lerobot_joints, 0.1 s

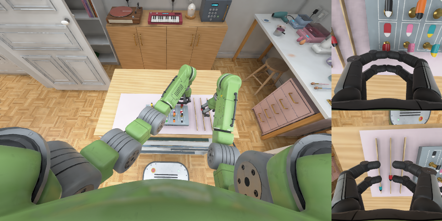R joints 10 -24 75 62 109 159 10, 435 -266 111, -8 0 -100, 0 100 0, 23, tips 19 -20 131, 18 19 130, -18 20 131, -18 -19 130. L joints -32 36 16 46 137 125 78, 552 -100 63, -3 0 -100, 0 100 0, 0, tips 18 7 129, 18 -4 129, -18 -6 131, -18 6 131. Torso joints 746. Base. Camera 98 0 755, 48 1 -87, 2 -100 0
{"right_j1.pos": 10.1, "right_j2.pos": -24.3, "right_j3.pos": 74.7, "right_j4.pos": 62.1, "right_j5.pos": 108.9, "right_j6.pos": 159.4, "right_j7.pos": 9.5, "right_grip.pos": 18, "right_thumb_x.pos": 18.9, "right_thumb_y.pos": -19.5, "right_thumb_z.pos": 131.0, "right_index_x.pos": 18.4, "right_index_y.pos": 19.1, "right_index_z.pos": 130.5, "right_middle_x.pos": -18.4, "right_middle_y.pos": 19.8, "right_middle_z.pos": 130.6, "right_ring_x.pos": -18.4, "right_ring_y.pos": -19.5, "right_ring_z.pos": 130.3, "left_j1.pos": -31.8, "left_j2.pos": 36.4, "left_j3.pos": 16.4, "left_j4.pos": 46.2, "left_j5.pos": 137.4, "left_j6.pos": 124.8, "left_j7.pos": 78.4, "left_grip.pos": 0, "left_thumb_x.pos": 18.4, "left_thumb_y.pos": 6.7, "left_thumb_z.pos": 129.3, "left_index_x.pos": 18.4, "left_index_y.pos": -4.1, "left_index_z.pos": 128.9, "left_middle_x.pos": -18.4, "left_middle_y.pos": -5.6, "left_middle_z.pos": 131.2, "left_ring_x.pos": -18.4, "left_ring_y.pos": 5.5, "left_ring_z.pos": 131.2, "t1.pos": 745.9, "forward.pos": 0.0, "left.pos": 0.0, "turn_left.pos": 0.0}

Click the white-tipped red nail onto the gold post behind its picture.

{"right_j1.pos": 10.1, "right_j2.pos": -24.2, "right_j3.pos": 74.7, "right_j4.pos": 61.9, "right_j5.pos": 108.8, "right_j6.pos": 159.4, "right_j7.pos": 9.5, "right_grip.pos": 18, "right_thumb_x.pos": 18.9, "right_thumb_y.pos": -19.5, "right_thumb_z.pos": 131.0, "right_index_x.pos": 18.4, "right_index_y.pos": 19.0, "right_index_z.pos": 130.5, "right_middle_x.pos": -18.4, "right_middle_y.pos": 19.7, "right_middle_z.pos": 130.7, "right_ring_x.pos": -18.4, "right_ring_y.pos": -19.4, "right_ring_z.pos": 130.4, "left_j1.pos": -31.9, "left_j2.pos": 35.9, "left_j3.pos": 16.2, "left_j4.pos": 46.4, "left_j5.pos": 137.5, "left_j6.pos": 124.4, "left_j7.pos": 78.7, "left_grip.pos": 0, "left_thumb_x.pos": 18.4, "left_thumb_y.pos": 1.9, "left_thumb_z.pos": 127.4, "left_index_x.pos": 18.4, "left_index_y.pos": 3.8, "left_index_z.pos": 126.0, "left_middle_x.pos": -18.4, "left_middle_y.pos": 3.4, "left_middle_z.pos": 125.4, "left_ring_x.pos": -18.4, "left_ring_y.pos": -3.5, "left_ring_z.pos": 125.4, "t1.pos": 745.5, "forward.pos": -0.1, "left.pos": 0.0, "turn_left.pos": 0.0}
